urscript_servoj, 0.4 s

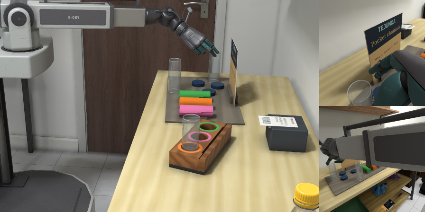R joints -15 87 113 -44 -48 117, 806 114 151, 66 28 -70, 39 -92 0, 68, tips 16 5 122, 24 89 123, 6 89 123, -9 31 78, -18 32 70. Torso joints 609. Base. Camera 605 -1795 668, 0 93 -38, 100 1 2
servoj([-0.2650, 1.5240, 0.113, -0.7747, -0.8349, 2.0471])
rq_move(67)
set_thumb([0.016, 0.005, 0.122])
set_index([0.024, 0.089, 0.123])
set_middle([0.006, 0.089, 0.123])
set_ring([-0.009, 0.031, 0.078])
set_little([-0.018, 0.032, 0.070])
set_torso([0.609])
set_base([0.000, 0.000, 0.0000])

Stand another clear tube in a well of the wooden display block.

servoj([-0.2700, 1.4866, 0.132, -0.8020, -0.8122, 2.0878])
rq_move(102)
set_thumb([0.015, 0.010, 0.122])
set_index([0.024, 0.079, 0.123])
set_middle([0.006, 0.081, 0.123])
set_ring([-0.009, 0.031, 0.077])
set_little([-0.018, 0.032, 0.071])
set_base([0.000, 0.000, 0.0005])
